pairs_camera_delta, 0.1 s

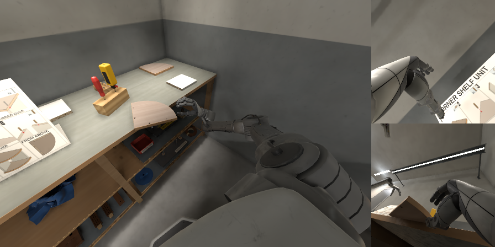R -39 -81 737, -98 15 -15, 0 -70 -71, 44, tips 14 21 134, 25 81 135, 7 81 135, -11 82 131. L -736 -19 187, -65 17 75, 39 91 13, 104, tips 9 10 133, 25 -112 135, 7 -113 135, -11 -113 131. Base. Head -33 45. Camera 479, 0 -70 -71

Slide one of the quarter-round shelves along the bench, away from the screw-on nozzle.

R: position x=-7 y=+1 z=-1 grip=-1 thumb thumb_x=+0 thumb_y=+0 thumb_z=+0 index index_x=+0 index_y=+0 index_z=+1 middle middle_x=+0 middle_y=+0 middle_z=+1 ring ring_x=+0 ring_y=+0 ring_z=+0 | L: position x=+0 y=+0 z=+0 thumb thumb_x=+0 thumb_y=+0 thumb_z=+0 middle middle_x=+0 middle_y=+0 middle_z=+0 | base forward=+0 left=+0 turn_left=+0.0
